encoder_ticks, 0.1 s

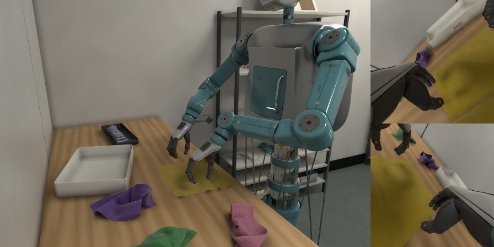R joints 29 41 -57 109 17 -60 46, 434 -162 54, 0 0 -100, 96 28 0, 42, tips 15 18 124, 21 76 125, 4 75 125. L joints 43 26 -75 101 9 -75 73, 449 74 54, 0 0 -100, -100 4 0, 42, tips 15 -18 124, 21 -75 125, 4 -76 125. Torso joints 376. Base. Camera 849 914 532, -36 -89 -29, -92 38 -2
2376,2515,1397,3292,2239,1363,2568,42,15,18,124,21,76,125,4,75,125,2536,2340,1196,3195,2145,1192,2875,42,15,-18,124,21,-75,125,4,-76,125,376,0,0,2048

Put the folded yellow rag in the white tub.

2356,2468,1420,3267,2170,1306,2648,43,15,18,124,21,75,125,4,76,125,2539,2331,1196,3162,2149,1220,2864,44,15,-17,124,21,-76,125,4,-75,125,376,0,0,2048
